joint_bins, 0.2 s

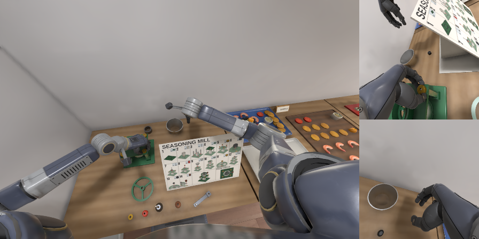R joints 35 57 -83 99 22 -93 76, 524 -138 223, 0 0 -100, 93 -36 0, 32, tips 15 23 124, 24 70 125, 6 70 126, -10 40 66, -21 39 60. L joints 67 63 -112 105 65 -42 -14, 410 137 135, -1 1 -100, -55 83 1, 17, tips 16 -31 125, 24 -63 126, 7 -63 125, -10 -40 60, -21 -40 55. Torso joints 768. Base. Camera 108 -12 762, 61 -10 -79, -17 -99 0

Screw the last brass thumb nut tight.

128 128 128 128 128 127 128 84 128 128 128 128 128 128 128 128 128 128 128 128 128 128 128 112 137 139 103 202 109 25 6 128 128 128 128 128 128 128 128 128 128 128 127 128 128 127 127 128 128 128
